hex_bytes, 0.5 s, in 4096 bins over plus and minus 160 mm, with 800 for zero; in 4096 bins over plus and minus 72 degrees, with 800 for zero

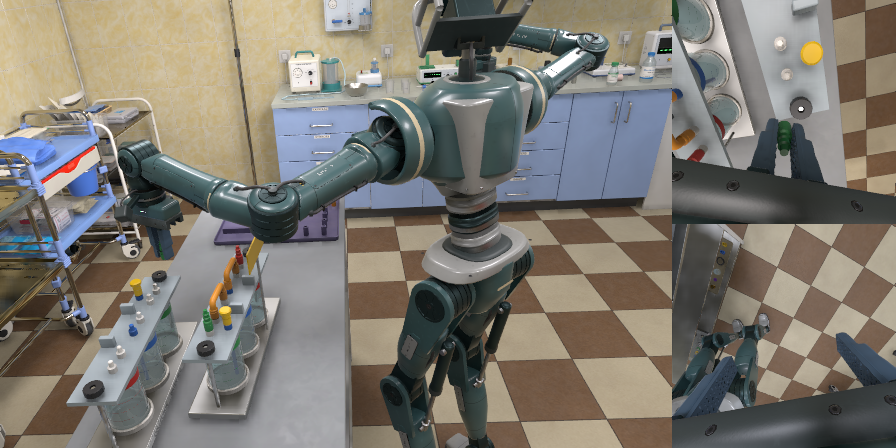R 420 391 1558, 0 100 0, 78 0 63, 110. L -391 513 900, 1 100 1, -89 0 46, 15. Base. Camera 731, -3 46 89, 100 5 0

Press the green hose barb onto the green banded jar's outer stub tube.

800800800800800800000A367BF8CF7F880D840FF6800800800
